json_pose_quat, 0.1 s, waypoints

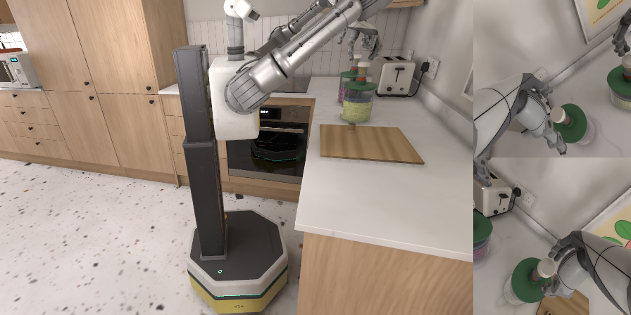R 564 86 1164, 2 0 -100, 98 -21 2, 57, tips 13 14 134, 26 87 136, 7 88 136, -11 45 65. L 623 320 1204, 0 0 -100, -94 34 0, 104, tips 9 10 133, 25 -112 135, 6 -113 135, -11 -113 131. Base. Camera 52 -993 1311, -2 88 -47, 100 -1 -6
{"right": {"position": [0.564, 0.086, 1.164], "rotation": [0.007, 0.779, 0.627, 0.009], "gripper": 0.057, "thumb": [0.013, 0.014, 0.134], "index": [0.026, 0.087, 0.136], "middle": [0.007, 0.088, 0.136], "ring": [-0.011, 0.045, 0.065]}, "left": {"position": [0.623, 0.320, 1.204], "rotation": [0.001, 0.574, -0.819, 0.001], "gripper": 0.104, "thumb": [0.009, 0.010, 0.133], "index": [0.025, -0.112, 0.135], "middle": [0.006, -0.113, 0.135], "ring": [-0.011, -0.113, 0.131]}, "base": [0.000, 0.000, 0.000]}

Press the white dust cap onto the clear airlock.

{"right": {"position": [0.542, 0.090, 1.158], "rotation": [0.008, 0.779, 0.627, 0.009], "gripper": 0.056, "thumb": [0.013, 0.015, 0.134], "index": [0.026, 0.088, 0.136], "middle": [0.007, 0.087, 0.136], "ring": [-0.011, 0.043, 0.071]}, "left": {"rotation": [0.000, 0.576, -0.817, 0.001]}}
